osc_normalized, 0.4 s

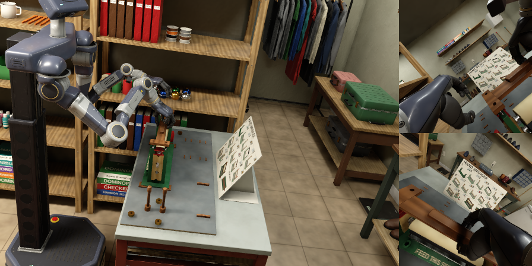R 512 70 239, -1 8 -100, 100 0 -1, 35, tips 15 22 124, 24 71 125, 7 71 126, -10 43 56, -22 42 51. L 485 298 290, 57 -10 -82, -80 14 -58, 41, tips 15 -19 124, 23 -74 125, 6 -74 125, -10 -40 66, -21 -40 59. Base. Camera 584 -1648 1114, 6 89 -46, 99 1 14

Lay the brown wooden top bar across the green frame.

[0.003, 0.004, -0.043, 0.000, 0.000, 0.000, 0.58, 0.000, 0.000, 0.000, 0.000, 0.000, 0.000, 0.000, 0.000, 0.000, 0.000, 0.000, 0.000, 0.000, 0.000, 0.000, 0.000, 0.000, 0.000, 0.000, 0.000, 0.000, 0.16, 0.000, 0.000, 0.000, 0.000, 0.000, 0.000, 0.000, 0.000, 0.000, 0.000, 0.000, 0.000, 0.000, 0.000, 0.000, 0.000, 0.000, 0.000]
